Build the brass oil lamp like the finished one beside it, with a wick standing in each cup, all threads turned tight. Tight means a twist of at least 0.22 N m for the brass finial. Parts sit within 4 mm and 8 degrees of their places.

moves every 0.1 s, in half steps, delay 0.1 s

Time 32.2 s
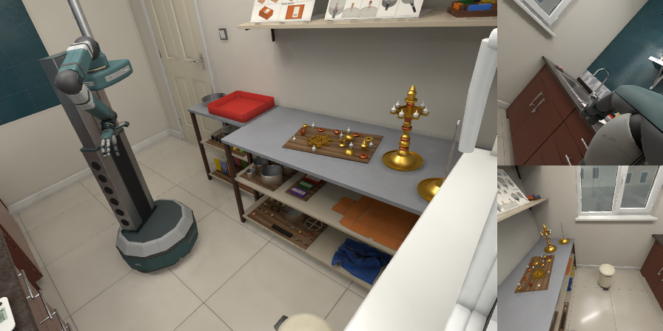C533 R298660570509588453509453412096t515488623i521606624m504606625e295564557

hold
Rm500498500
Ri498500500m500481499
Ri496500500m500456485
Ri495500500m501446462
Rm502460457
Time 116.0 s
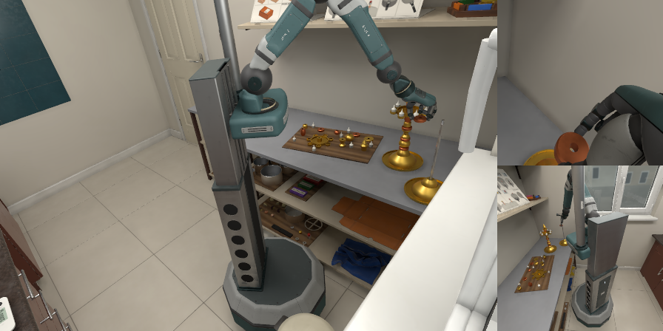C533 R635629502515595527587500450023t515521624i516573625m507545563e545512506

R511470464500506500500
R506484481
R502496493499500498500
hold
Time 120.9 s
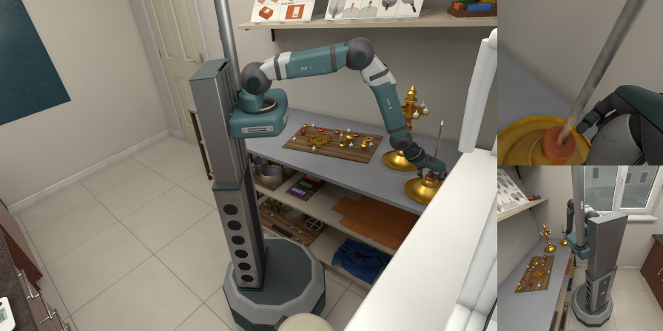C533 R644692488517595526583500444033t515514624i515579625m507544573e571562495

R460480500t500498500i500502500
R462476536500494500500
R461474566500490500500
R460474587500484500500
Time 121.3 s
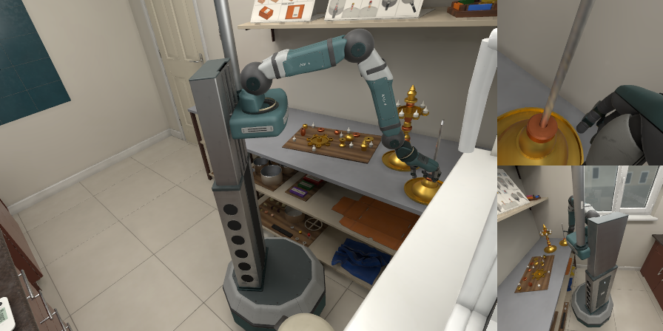C533 R635687490518595526583500444035t515513624i515581625m507544574e570554497

R460476597501482502500
R462480603501480502500
R467486607500480500500
R472492610500478500500
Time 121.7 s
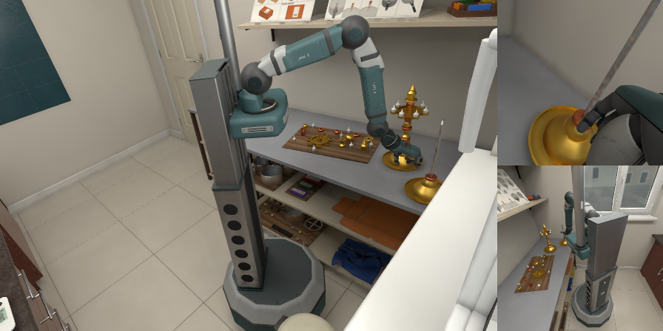C533 R626682510514595527590500456035t515512624i515581625m507544574e569548509

R473498612501478502500
R476504612501476502500
R479506613500476500500
R481508613500476500500
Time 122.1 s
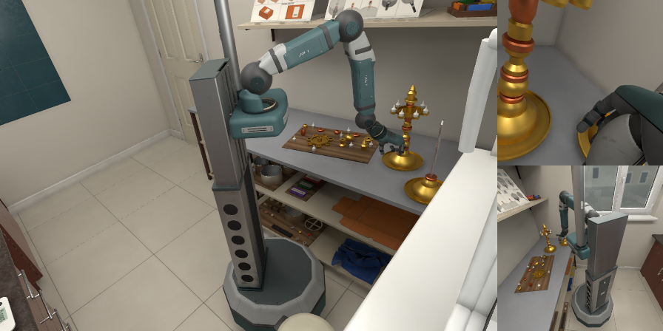C533 R620682533509595529596500472035t515512624i515581625m507544574e569547523

R481508613500476500500
R481508613500476500500
R481508613500478500500
R481508613503478500500
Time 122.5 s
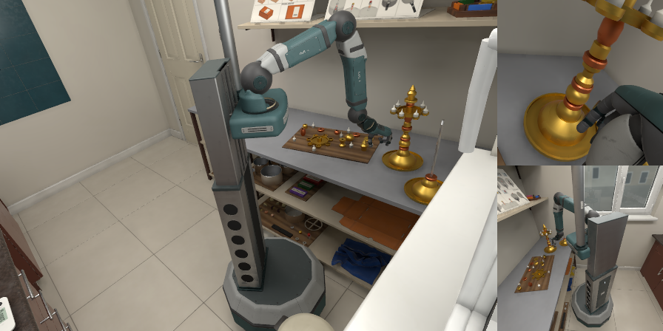C533 R616684557503595530599500490035t515512624i515581625m507544574e566549537

R480508611500478500500
R480508611500478500500
R480508611500478500500
R479508613502478499500
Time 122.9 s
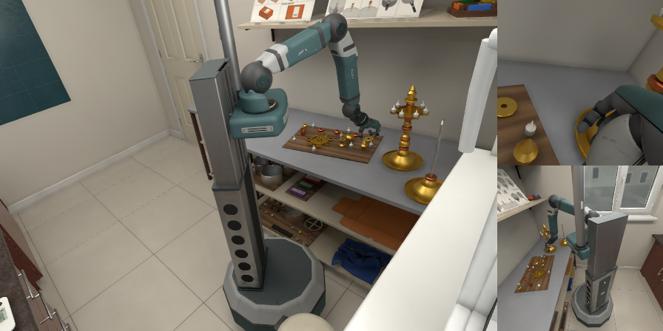C533 R612686580498595531600500506035t515512624i515581625m507544574e562552550

R480508611502480499500
R480508601500482500500
R484504589500484500500
R487504567500488500500
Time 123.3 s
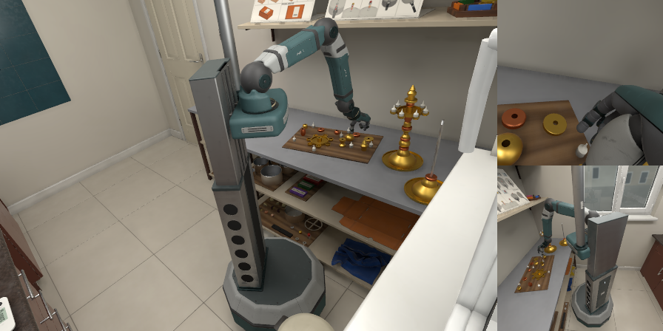C533 R608687602494595530598500521035t515512624i515581625m507544574e557557560

R490502544500492500500
R495500524
hold
hold
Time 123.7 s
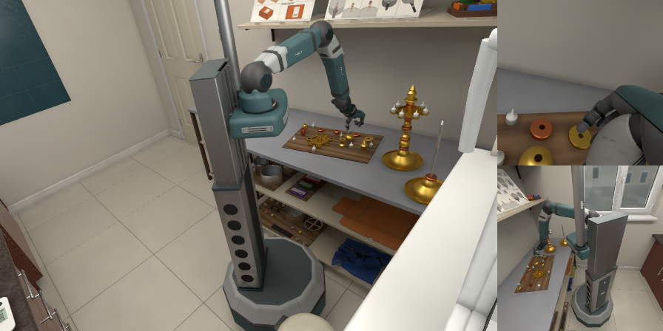C533 R606688611492595529597500526035t515512624i515581625m507544574e555558563

hold
R496510508
R494522519502498499500
R491538529500494500500
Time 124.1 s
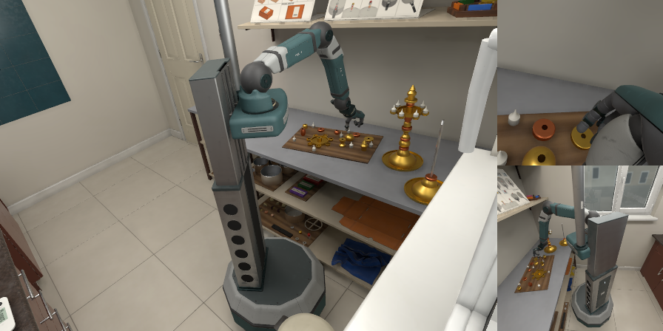C533 R605690613492595530596500527035t515512624i515581625m507544574e555560564

R488552534500494500500
R492558526500496500500
R496558515
R499544506
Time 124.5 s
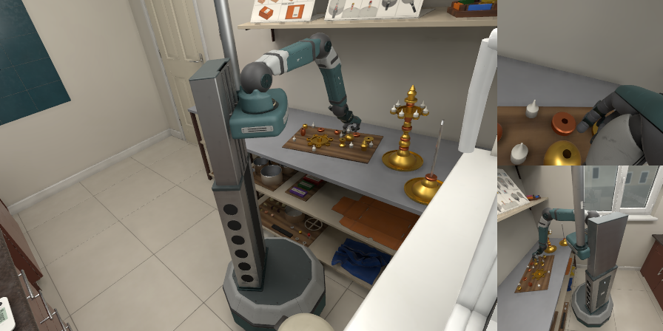C533 R604702618490595529595500530035t515512624i515581625m507544574e555573567

R498530501502500499500t500505500i500495500
R499516498
R499508498t500505500i500495500
Rt500504500i500495500
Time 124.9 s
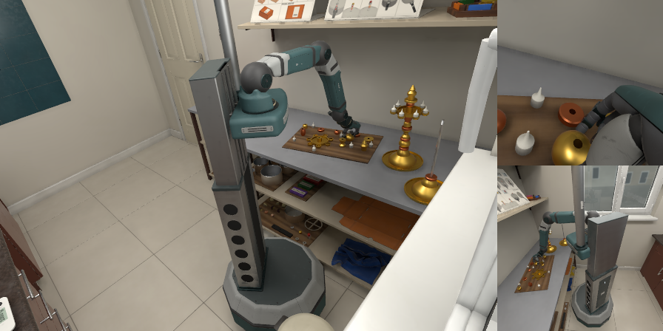C533 R603707618491595530595500530029t515516624i515576625m507544574e555577568

Rt500499500i500495500
Rt500502500i500498500
Rt500507499i500494499m500500498
R500498500t501513498i501491498m500500497
R500492500i501490498m500500497
R502482499t500513498i501488498m500500497
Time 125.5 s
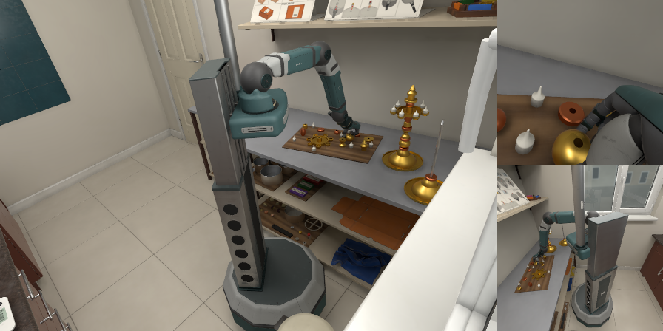C533 R603706618491595530595500530026t515518624i515574625m507544572e555577568

R502464499m500500497
R501444494t501513498m500500497
R502424479500502500500m500500497
R502416459500506500500
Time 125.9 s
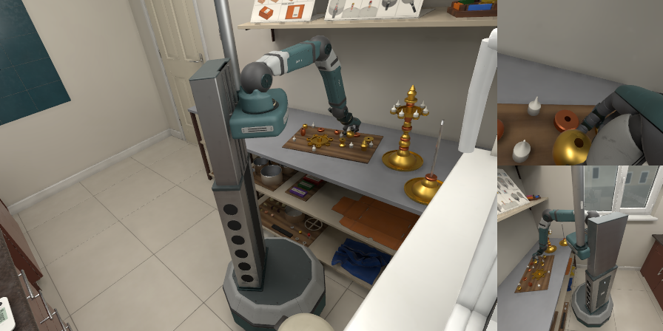C533 R604697617491595530595499530026t515518624i515574625m507544568e555565566

R504422435500510500500m500500497
R507432415498514501500
R507438408498516501500m500500497
R507440405500516500500
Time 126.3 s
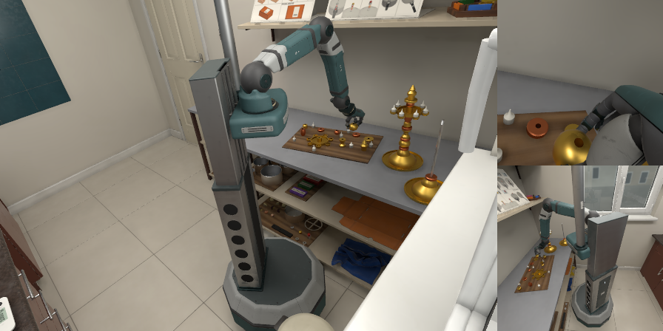C533 R605681602494595530598500522026t515518624i515574625m507544565e556548558

R507442405500518500500
R507442405498518501500
R509442404498518501500
R509442404498518501500
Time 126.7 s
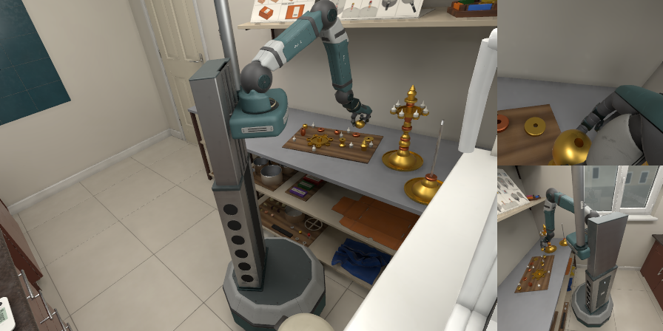C533 R607669582498595531600500509026t515518624i515574625m507544563e556535546

R509442404500520500500
R509442404500520500500
R509442404498520501500
R508442402498520501500
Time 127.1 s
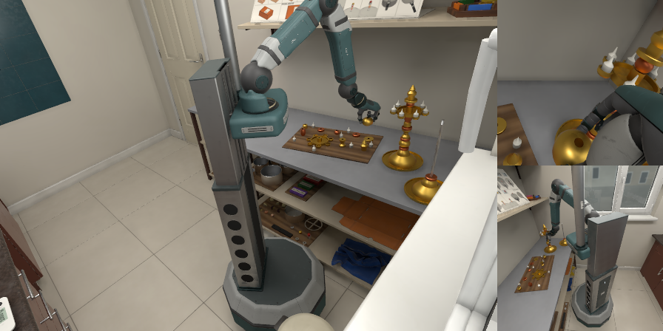C533 R609656562502595531600500494026t515518624i515574625m507544563e552523533

R508440402500520500500
R509440404500522500500
R510442403500522500500
R513442403498522501500
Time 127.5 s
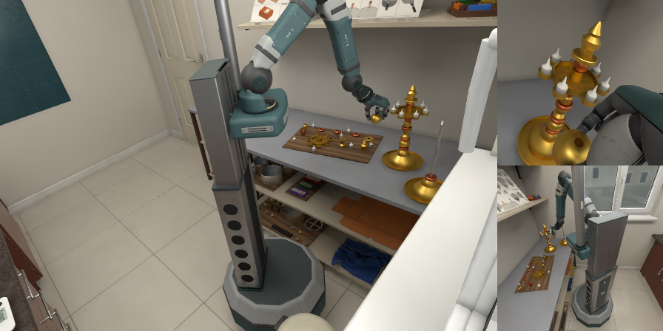C533 R611644542507595531598500479026t515518624i515574625m507544563e545512522

R520446403498522501500
R528448403498522501500
R538454403500520500500
R547458406499520498500
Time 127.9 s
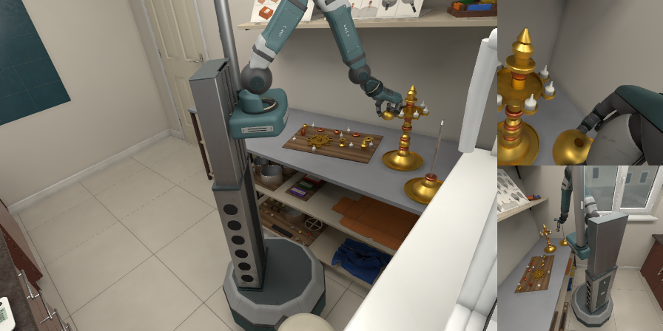C533 R616633523511595529593500463026t515518624i515574625m507544563e538507513

R557464408499518498500
R565470413498516501500
R573476417498514501500
R576482421500512500500
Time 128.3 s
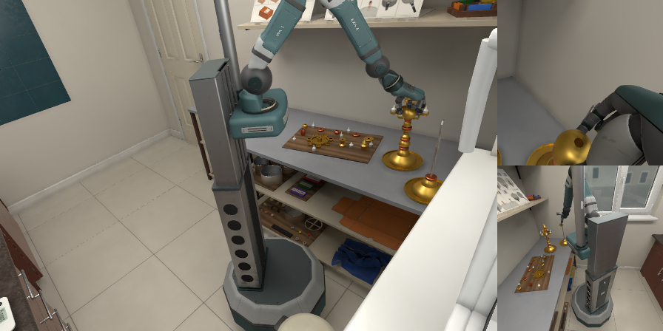C533 R629626504514595527588501452026t515518624i515574625m507544563e540509506

R575486430499510498500
R568490440499508498500
R551492458499506498500
R533496471
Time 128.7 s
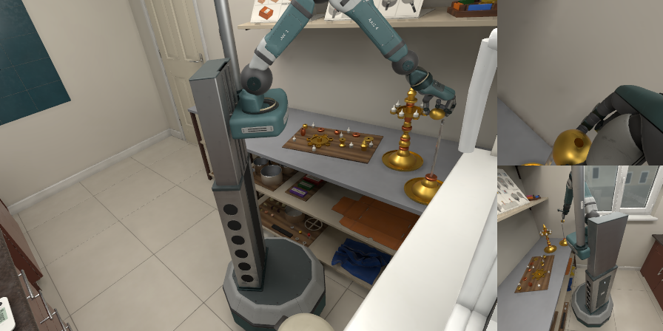C533 R645623491516595526584501446026t515518624i515574625m507544563e547515502

R515496487
R504496495502502499500
R499498498
hold
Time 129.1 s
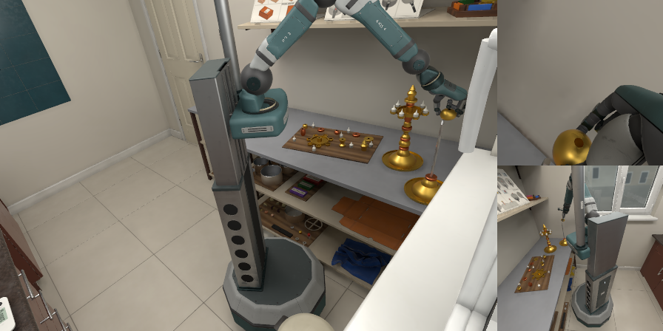C533 R648623488517595526583500444026t515518624i515574625m507544563e548516501

R498500501
R500502510499498498500
R501502522499496498500
R502504526500494500500
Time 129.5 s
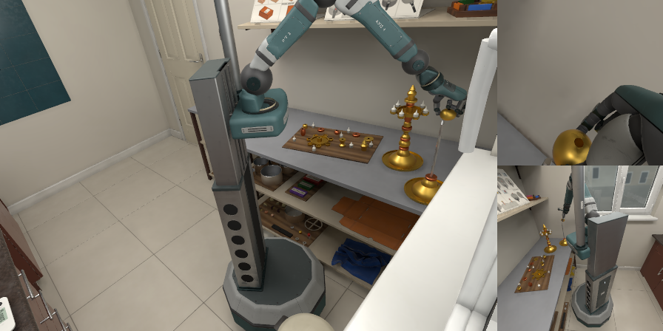C533 R648623491517595526584499446026t515518624i515574625m507544563e548516502

R502504526
R502506516500498500500
R499508506500498500500
R501508502
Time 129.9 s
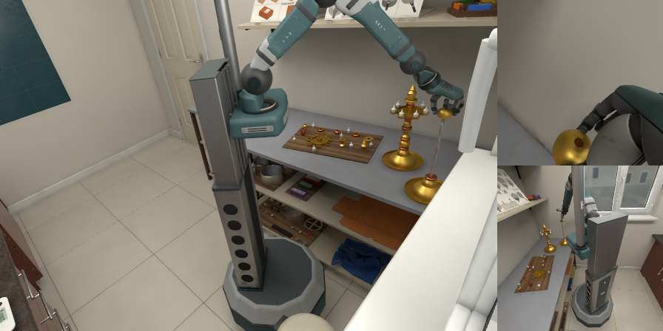C533 R648625494517595526585500447026t515518624i515574625m507544563e549517503

R500508500
R500510500
R498510501
hold
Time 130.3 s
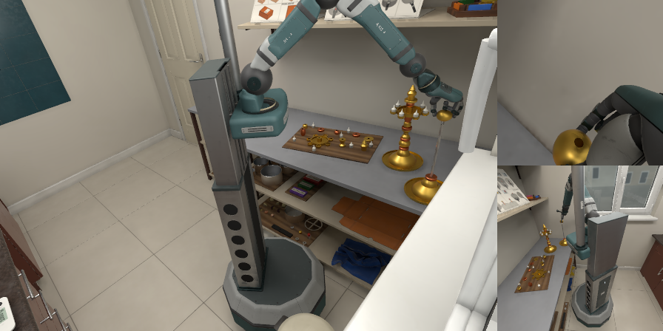C533 R648627494517595526585500448026t515518624i515574625m507544563e550518503

hold
hold
R499514498t500512498i502488498m500501499
R500532500
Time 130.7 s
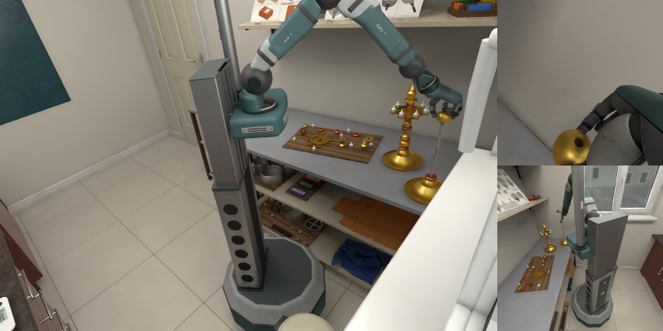C533 R648628494517595526585500448026t515518624i515574625m507544563e551518503

R502558499
R500578500
R500596500
R500606500
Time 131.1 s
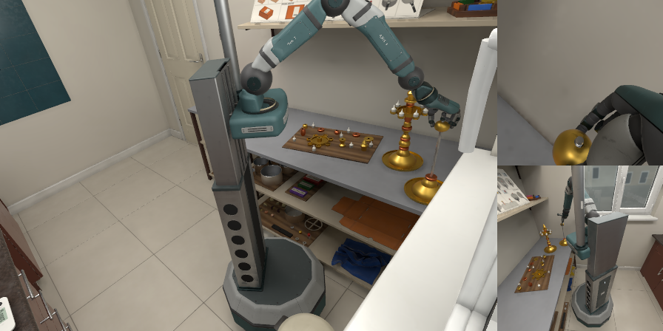C533 R648645494516595526585500448026t514518624i516574625m507545562e558528501

R499610498
R499610498
R499608498
R500604500
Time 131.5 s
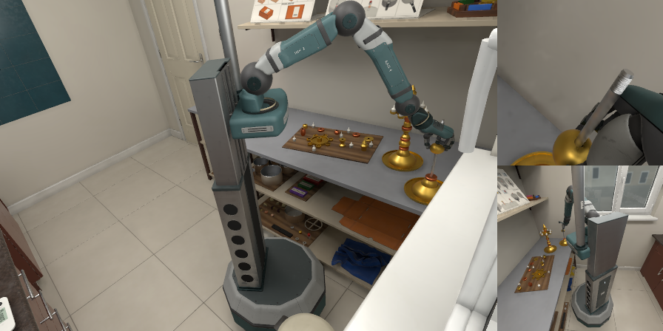C533 R649666494516595526585500448026t514518624i516574625m507545562e567545500

R500590500
R499572498
R499550498t503512498
R499532498t502509499i501491499
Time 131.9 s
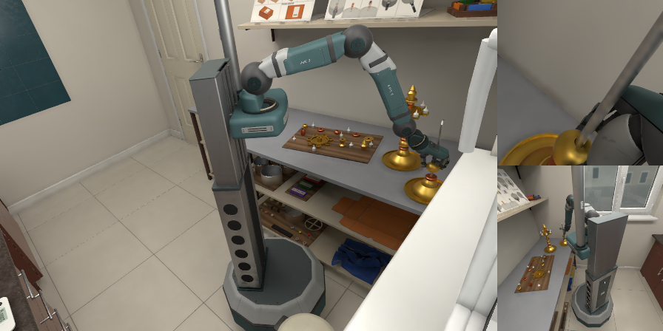C533 R648684494516595526585500448026t514518624i516574625m507545562e572559499

R499516498t500503500i500497500
Rt499499500i500501500
R500500500t499497500i500503500
Rt499495500i500505500
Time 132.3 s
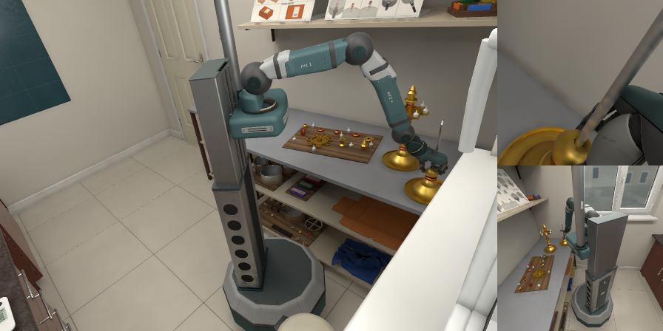C533 R649687494517595526585500448028t514517624i515575626m507545562e572561499

Rt500494500i500507500m500499505
Rt501496500i500505500m500498507
Rm500499509
R494498492500502500500
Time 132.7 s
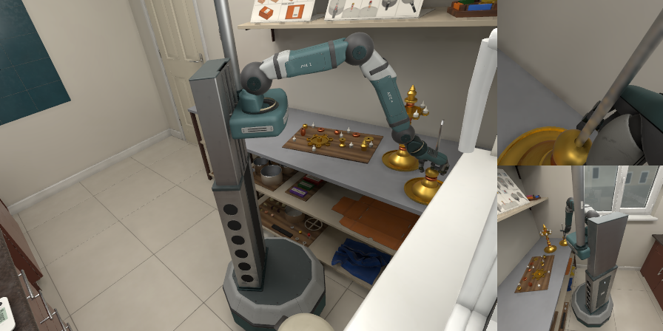C533 R649688494517595526585500448036t514511624i515582626m507543568e572561499

R487496479500504500500m499500504
R477492465500506500500
R466488451500510500500m500500502
R459488458500510500500
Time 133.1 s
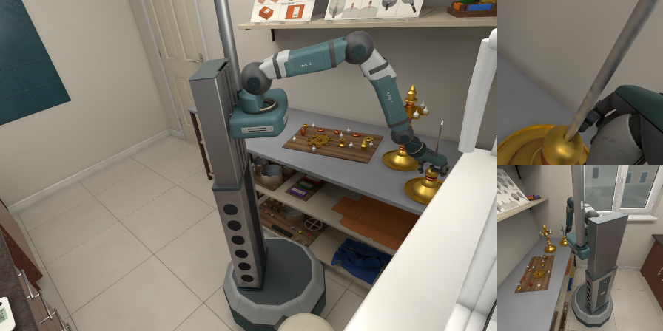C533 R645686489518595526583499445037t515511624i515582626m506543573e571558495

R456490480t501501500i500499500
R451496518498498501500t501502500i500498500
R448500551500492500500t501507500i500494500m500500498
R449502575500488500500t500502500i500498500m500501500
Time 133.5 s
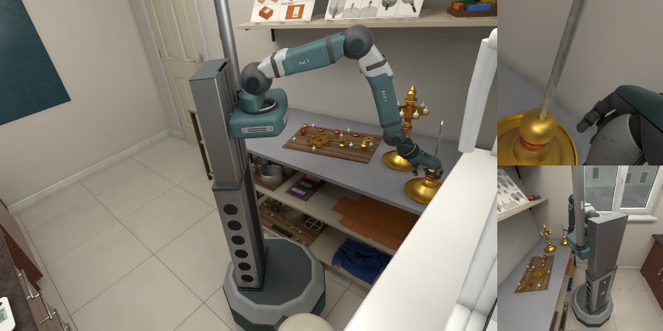C533 R635685488518595525582499443035t515512624i515581626m506543574e569553496

R450504591501484502500t500507499i500494499m500500499
R458504601501482502500t499500500i499500500m500500501
R469504607500480500500i500501500
R476504609500478500500t500498500i500502500
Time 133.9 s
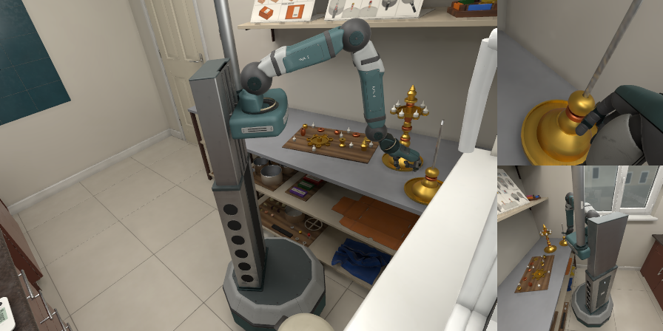C533 R625685507515595527588500453028t515517624i515577625m506543574e570551507

R480506611501476502500t500499500
R481504613501476502500
R481504613500476500500
R483504612500476500500
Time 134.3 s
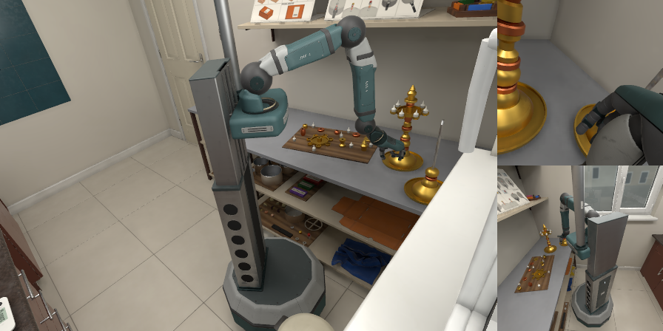C533 R620686530509595529595500470030t515515624i515578625m506543574e570551521

R483504612500476500500
R483502612500476500500
R481502613500476500500
R480504614502476499500
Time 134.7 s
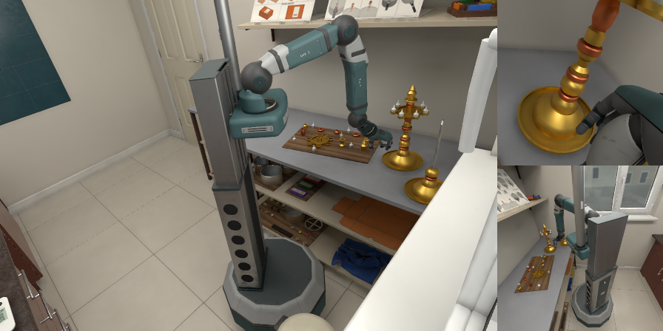C533 R615687556503595530599500490030t515515624i515578625m506543574e568552535

R481504613502478499500
R480504611501478502500
R482504610501478502500
R486504612500478500500
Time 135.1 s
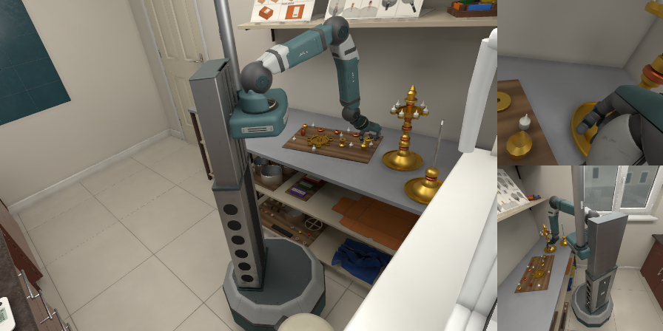C533 R612688577499595531600500504030t515515624i515578625m506543574e563554549

R491502613500480500500
R499502613500482500500
R506502612502484499500
R513502605502486499500
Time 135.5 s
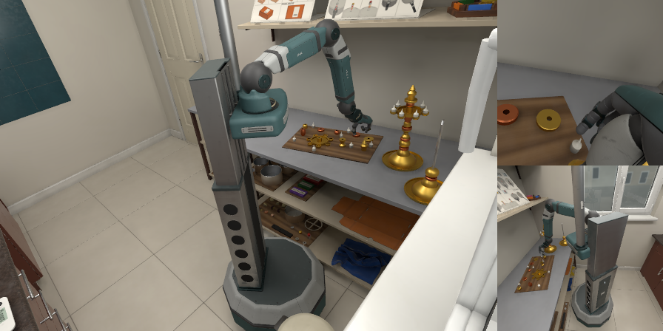C533 R610689601494595530598500519030t515515624i515578625m506543574e558559559

R517502594500488500500
R516500573500490500500
R512500551
R506500528502498499500
